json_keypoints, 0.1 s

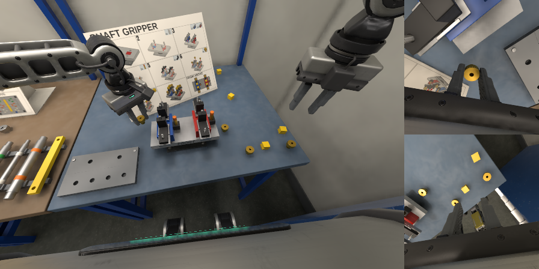R 345 -285 187, 0 1 -100, -41 -91 -1, 34. L 452 170 73, 1 0 -100, -71 70 -1, 26. Base. Head -6 54. Camera 112 -7 426, 58 -6 -81, -10 -100 0
{"right": {"points": [345.2, -285.7, 306.5, 356.0, -260.3, 186.7, 333.8, -309.6, 186.4]}, "left": {"points": [451.2, 170.7, 193.4, 435.6, 186.5, 73.3, 468.1, 154.3, 73.5]}, "base": [0.0, 0.0, 0.000], "head": [-0.100, 0.949]}

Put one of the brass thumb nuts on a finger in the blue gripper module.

{"right": {"points": [345.1, -285.8, 306.6, 356.0, -260.3, 186.8, 333.7, -309.6, 186.5]}, "left": {"points": [457.7, 139.2, 237.8, 448.9, 143.7, 117.8, 466.7, 134.5, 117.8]}, "base": [0.1, 0.0, 0.000], "head": [-0.100, 0.946]}
